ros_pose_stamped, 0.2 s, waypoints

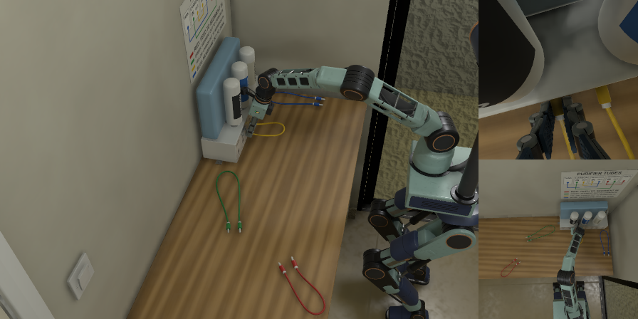R 714 -58 54, 30 -1 -95, -2 -100 1, 14. Base. Camera 265 1442 1472, 23 -67 -71, -96 -26 -6
pose: {position: {x: 0.7144, y: -0.0584, z: 0.0541}, orientation: {x: 0.989, y: -0.008, z: 0.151, w: 0.005}}
gripper: {position: 0.0136}
base: {forward: 0.0000, left: 0.0000, turn_left: 0.000}

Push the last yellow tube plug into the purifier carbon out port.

pose: {position: {x: 0.7106, y: -0.0593, z: 0.0551}, orientation: {x: 0.988, y: -0.011, z: 0.156, w: 0.003}}
gripper: {position: 0.0003}
